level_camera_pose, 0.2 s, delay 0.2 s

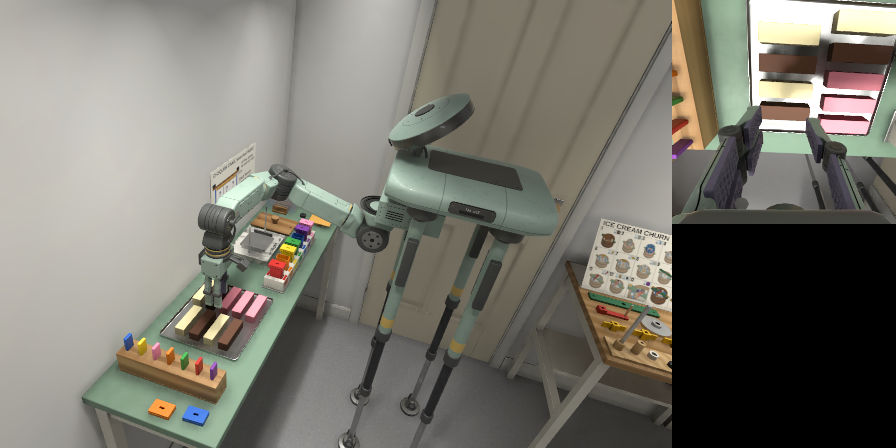R -216 777 808, 0 100 0, 22 0 98, 46. Base. Camera 947, 8 53 85, 99 -14 0
R446694452500600500522500598046 B500500500

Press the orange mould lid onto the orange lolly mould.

B502568497
